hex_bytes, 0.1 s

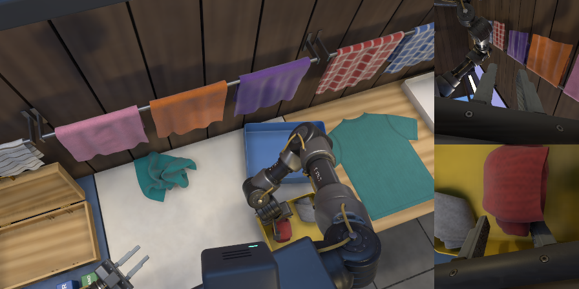R 256 1254 260, 40 92 2, -87 39 -30, 51. L -220 1000 101, 71 3 71, -69 -17 70, 28. Camera 1284, 0 91 42, 100 0 0

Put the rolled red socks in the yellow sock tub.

7F88087DA800800800869800800800800800800BDB
